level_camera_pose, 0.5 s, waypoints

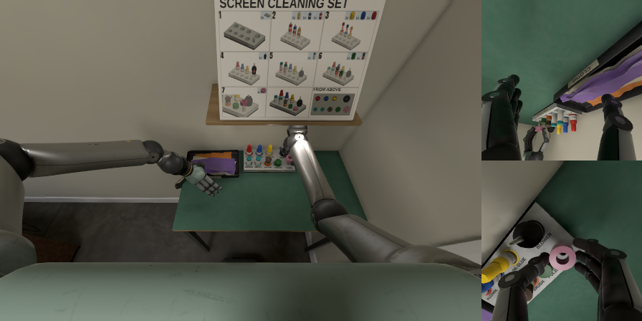R 254 701 519, 11 99 7, 74 -4 -68, 38, tips 0 -28 145, 23 26 146, 0 28 147, -23 28 147. L -148 690 389, 39 89 23, -52 1 85, 126, tips 0 75 145, 23 -74 147, 0 -74 147, -23 -74 147. Base. Head 0 54. Camera 784, 0 81 58, 100 0 0
R563675380511599507574496432038t500500500i500500500m500500500r500500500 L463673347539589523448501585126t500500500i500500500m500500500r500500500 B500500500 E500500

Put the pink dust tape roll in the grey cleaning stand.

R564676379511599507574496433035t500501499i500499500m500497500 Lm500501500
